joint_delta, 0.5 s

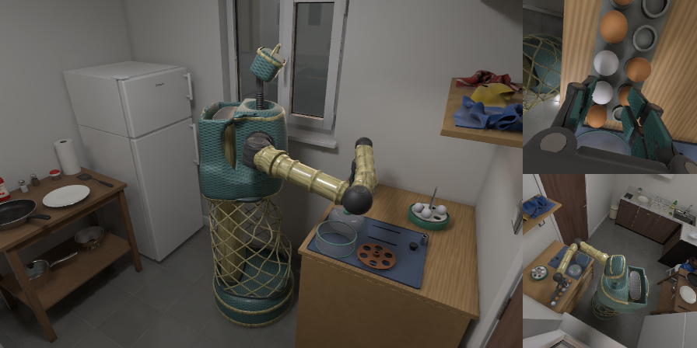R joints 83 35 96 121 86 95 21, 590 -14 107, 0 0 -100, 91 -42 1, 48. Torso joints 662. Base. Camera 320 -1563 956, -15 87 -47, 99 17 0

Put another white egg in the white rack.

R501495494514501492435500 B500500500
